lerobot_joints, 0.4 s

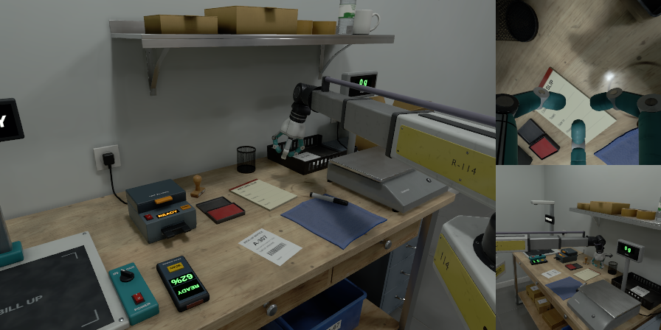R joints 64 178 178 13 -80 146, 467 -730 122, 28 -6 -96, -82 51 -27, 33, tips 0 -25 133, 21 12 132, -21 12 133. Torso joints 738. Camera 396 460 553, 16 -92 -37, -98 -18 0
{"j1.pos": 64.0, "j2.pos": 178.2, "j3.pos": 178.2, "j4.pos": 13.0, "j5.pos": -80.0, "j6.pos": 145.9, "grip.pos": 23, "thumb_x.pos": 0.0, "thumb_y.pos": -25.1, "thumb_z.pos": 132.8, "index_x.pos": 20.6, "index_y.pos": 12.0, "index_z.pos": 132.4, "middle_x.pos": -20.8, "middle_y.pos": 12.0, "middle_z.pos": 132.7, "t1.pos": 737.6}

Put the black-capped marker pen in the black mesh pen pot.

{"j1.pos": 64.4, "j2.pos": 150.7, "j3.pos": 150.7, "j4.pos": 5.6, "j5.pos": -85.8, "j6.pos": 140.7, "grip.pos": 32, "thumb_x.pos": 0.0, "thumb_y.pos": -30.8, "thumb_z.pos": 132.6, "index_x.pos": 26.4, "index_y.pos": 15.5, "index_z.pos": 132.4, "middle_x.pos": -26.5, "middle_y.pos": 15.5, "middle_z.pos": 132.7, "t1.pos": 737.6}
